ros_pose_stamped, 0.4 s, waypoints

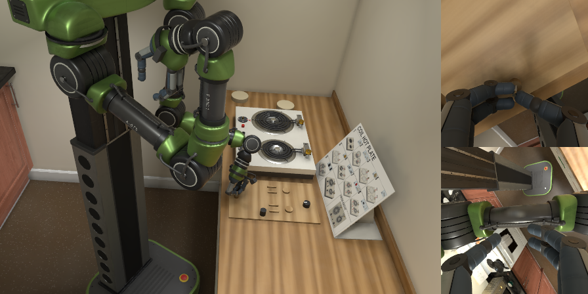R 303 -215 1597, -47 -1 -88, 88 0 -47, 40, tips 0 -29 145, 12 28 146, -12 28 146. L 333 247 887, 0 0 -100, -16 -99 0, 0, tips 0 9 129, 12 -8 131, -12 -7 130. Base. Camera 830 -824 2049, -38 69 -62, 85 52 6
right_pose: {position: {x: 0.3026, y: -0.2148, z: 1.5973}, orientation: {x: -0.686, y: -0.687, z: 0.174, w: 0.167}}
right_gripper: {position: 0.0399}
right_thumb: {thumb_x: 0.0000, thumb_y: -0.0291, thumb_z: 0.1454}
right_index: {index_x: 0.0115, index_y: 0.0279, index_z: 0.1463}
right_middle: {middle_x: -0.0115, middle_y: 0.0279, middle_z: 0.1463}
left_pose: {position: {x: 0.3328, y: 0.2467, z: 0.8867}, orientation: {x: -0.997, y: 0.079, z: 0.001, w: 0.000}}
left_gripper: {position: 0.0000}
left_thumb: {thumb_x: 0.0000, thumb_y: 0.0089, thumb_z: 0.1293}
left_index: {index_x: 0.0115, index_y: -0.0085, index_z: 0.1310}
left_middle: {middle_x: -0.0115, middle_y: -0.0067, middle_z: 0.1302}
base: {forward: 0.0000, left: 0.0000, turn_left: 0.000}

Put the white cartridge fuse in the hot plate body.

right_pose: {position: {x: 0.3026, y: -0.2148, z: 1.5973}, orientation: {x: -0.686, y: -0.686, z: 0.175, w: 0.167}}
right_gripper: {position: 0.0402}
right_thumb: {thumb_x: 0.0000, thumb_y: -0.0287, thumb_z: 0.1455}
right_index: {index_x: 0.0115, index_y: 0.0282, index_z: 0.1464}
right_middle: {middle_x: -0.0115, middle_y: 0.0282, middle_z: 0.1464}
left_pose: {position: {x: 0.3324, y: 0.2472, z: 0.8931}, orientation: {x: -0.997, y: 0.079, z: 0.001, w: 0.000}}
left_thumb: {thumb_x: 0.0000, thumb_y: 0.0059, thumb_z: 0.1283}
left_index: {index_x: 0.0115, index_y: -0.0055, index_z: 0.1300}
left_middle: {middle_x: -0.0115, middle_y: -0.0047, middle_z: 0.1303}
base: {forward: -0.0001, left: 0.0001, turn_left: 0.000}
